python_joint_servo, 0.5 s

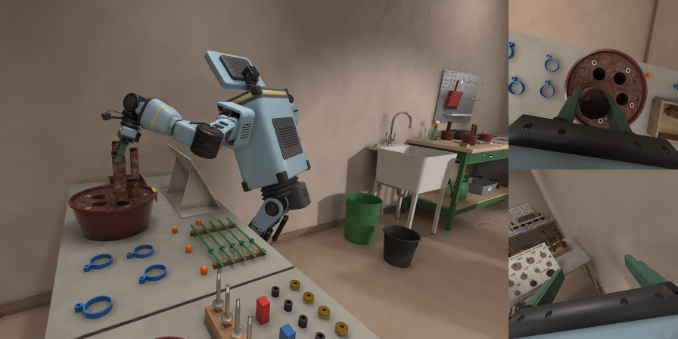R joints 21 51 75 127 114 -99 -8, 293 -448 1214, 77 54 -35, 57 -82 0, 110. L joints 127 119 -83 115 -106 97 -128, 244 673 1059, 19 32 -93, 87 -50 1, 45. Torso joints 439. Base. Camera -694 1283 1301, 49 -84 -25, -86 -51 4
right.servo_j([0.362, 0.896, 1.309, 2.225, 1.985, -1.724, -0.145])
right.gripper.move(0.110)
left.servo_j([2.208, 2.082, -1.445, 2.013, -1.845, 1.694, -2.234])
left.gripper.move(0.045)
torso.move(0.439)
base.move(0.000, 0.000, 0.000)

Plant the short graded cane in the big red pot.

right.servo_j([0.362, 0.894, 1.308, 2.225, 1.984, -1.725, -0.146])
left.servo_j([2.182, 2.109, -1.515, 2.032, -1.870, 1.607, -2.217])
left.gripper.move(0.035)
